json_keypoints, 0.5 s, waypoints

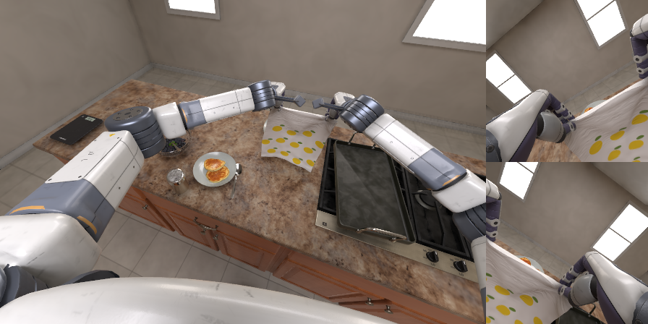R 715 -217 1209, 40 4 -92, 91 -16 39, 0, tips 16 35 125, 20 50 126, 7 50 126, -12 47 122, -27 49 109. L 746 -34 1209, 37 -17 -91, -90 16 -40, 0, tips 18 -38 125, 22 -53 126, 5 -51 126, -12 -47 121, -27 -49 109. Base. Head 9 52. Camera 125 11 1629, 61 9 -78, 15 -99 0
{"right": {"points": [666.7, -221.2, 1319.2, 705.9, -215.2, 1205.5, 724.0, -218.5, 1213.3], "thumb": [15.9, 35.0, 124.6], "index": [20.4, 50.2, 125.6], "middle": [7.2, 49.6, 126.1], "ring": [-12.3, 47.3, 121.8], "little": [-27.2, 49.1, 109.4]}, "left": {"points": [701.5, -14.4, 1318.4, 736.9, -32.7, 1204.7, 755.0, -35.9, 1212.6], "thumb": [17.5, -38.0, 124.5], "index": [22.1, -53.1, 126.5], "middle": [5.3, -50.5, 125.6], "ring": [-12.4, -47.2, 121.2], "little": [-27.2, -49.1, 108.7]}, "base": [0.0, 0.0, 0.000], "head": [0.149, 0.900]}

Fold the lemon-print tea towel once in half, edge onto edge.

{"right": {"points": [666.1, -222.2, 1320.4, 706.1, -216.6, 1207.0, 724.2, -219.9, 1215.0], "thumb": [19.5, 68.6, 108.5], "index": [19.3, 31.1, 116.6], "middle": [5.2, 39.3, 120.0], "ring": [-12.3, 47.3, 121.9], "little": [-27.2, 49.3, 109.3]}, "left": {"points": [702.7, -13.9, 1320.1, 738.8, -33.2, 1206.9, 756.8, -36.5, 1215.0], "thumb": [19.3, -70.3, 108.6], "index": [19.2, -30.9, 116.0], "middle": [4.6, -42.1, 120.9], "ring": [-12.4, -47.1, 121.2], "little": [-27.1, -49.0, 108.7]}, "base": [-0.1, -0.1, 0.000]}
